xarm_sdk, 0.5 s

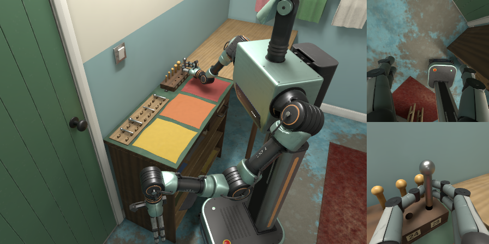R 154 -866 885, 39 -92 -4, -92 -39 1, 9, tips 0 -12 144, 12 14 146, -12 14 146. L 545 236 894, 0 0 -100, 0 -100 0, 126, tips 0 75 145, 12 -74 147, -12 -74 147. Base. Camera 581 764 1828, -19 -73 -66, -97 24 1
right.set_servo_cartesian([154.2, -865.7, 884.5, 172.6, -87.7, -59.4])
right.set_gripper_position(60)
right.move_thumb(0.0, -12.3, 144.3)
right.move_index(11.5, 13.6, 146.2)
right.move_middle(-11.5, 13.7, 146.4)
left.set_servo_cartesian([545.1, 236.4, 894.3, -179.9, 0.0, 0.0])
left.set_gripper_position(850)
left.move_thumb(0.0, 75.1, 145.4)
left.move_index(11.5, -74.1, 146.5)
left.move_middle(-11.5, -74.1, 146.5)
base.move(0.0, 0.0, 0.0)

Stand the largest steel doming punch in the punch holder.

right.set_servo_cartesian([154.9, -864.9, 881.1, 173.1, -87.7, -59.8])
right.set_gripper_position(0)
right.move_thumb(0.0, 11.7, 131.3)
right.move_index(11.5, -9.1, 134.5)
right.move_middle(-11.5, -9.3, 134.4)
left.set_servo_cartesian([545.0, 236.9, 894.2, -179.9, -0.1, 0.0])
base.move(0.0, 0.1, 0.0)
